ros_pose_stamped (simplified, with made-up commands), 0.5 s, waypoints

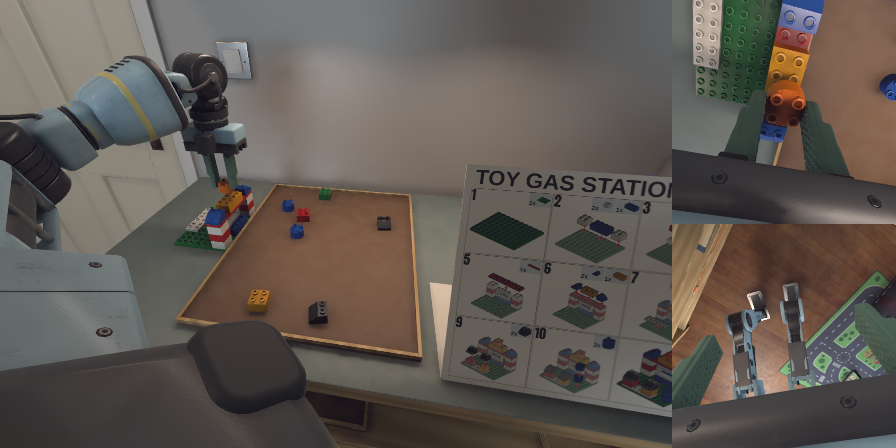R 340 -135 178, 0 0 -100, 0 -100 0, 110. L 342 682 133, -1 -1 -100, 68 -74 0, 30. Base. Head 53 34. Camera 183 71 424, 50 66 -57, 80 -60 0
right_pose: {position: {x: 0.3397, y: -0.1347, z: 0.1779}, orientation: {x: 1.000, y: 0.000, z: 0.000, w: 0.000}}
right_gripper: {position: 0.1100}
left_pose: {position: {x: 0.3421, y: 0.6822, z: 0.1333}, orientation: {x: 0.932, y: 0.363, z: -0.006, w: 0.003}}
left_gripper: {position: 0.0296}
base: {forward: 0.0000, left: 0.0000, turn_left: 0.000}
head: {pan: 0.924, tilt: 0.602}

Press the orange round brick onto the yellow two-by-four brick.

right_pose: {position: {x: 0.3394, y: -0.1349, z: 0.1779}, orientation: {x: 1.000, y: 0.000, z: 0.000, w: 0.000}}
left_pose: {position: {x: 0.3428, y: 0.6854, z: 0.1233}, orientation: {x: 0.932, y: 0.363, z: -0.004, w: 0.001}}
left_gripper: {position: 0.0002}
base: {forward: 0.0000, left: -0.0001, turn_left: 0.000}
